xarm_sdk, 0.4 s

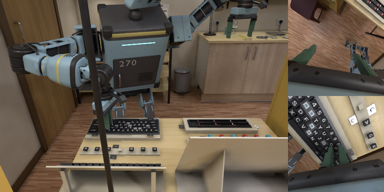R 448 -208 903, 0 0 -100, 83 -56 0, 16. L 303 466 1183, 0 0 -100, 0 -100 0, 110. Base. Camera 1113 -234 1357, -86 23 -46, 27 96 -2
right.set_servo_cartesian([447.7, -208.4, 902.8, -179.7, -0.2, 56.2])
right.set_gripper_position(120)
left.set_servo_cartesian([302.8, 466.4, 1183.0, 180.0, -0.1, 0.0])
left.set_gripper_position(850)
base.move(0.0, 0.0, 0.0)

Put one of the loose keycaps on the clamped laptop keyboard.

right.set_servo_cartesian([436.0, -210.5, 896.0, -179.8, -0.2, 71.9])
right.set_gripper_position(100)
left.set_servo_cartesian([302.8, 466.4, 1182.3, 180.0, 0.0, 0.0])
